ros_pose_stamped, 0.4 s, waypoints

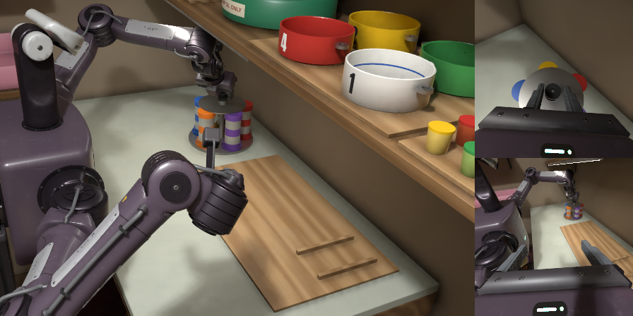R 254 -322 326, 21 91 -36, 98 -22 0, 110. L 626 339 164, 50 49 -71, 70 -71 0, 39. Base. Camera -54 -1059 827, 41 77 -50, 90 -44 5
right_pose: {position: {x: 0.2544, y: -0.3219, z: 0.3264}, orientation: {x: -0.644, y: -0.515, z: -0.443, w: 0.352}}
right_gripper: {position: 0.1100}
left_pose: {position: {x: 0.6261, y: 0.3394, z: 0.1638}, orientation: {x: -0.856, y: -0.349, z: -0.352, w: 0.145}}
left_gripper: {position: 0.0390}
base: {forward: 0.0000, left: 0.0000, turn_left: 0.000}

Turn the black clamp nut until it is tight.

right_pose: {position: {x: 0.2535, y: -0.3213, z: 0.3271}, orientation: {x: -0.644, y: -0.515, z: -0.443, w: 0.352}}
left_pose: {position: {x: 0.6250, y: 0.3398, z: 0.1660}, orientation: {x: -0.831, y: -0.403, z: -0.346, w: 0.168}}
left_gripper: {position: 0.0280}
base: {forward: -0.0001, left: 0.0000, turn_left: 0.000}
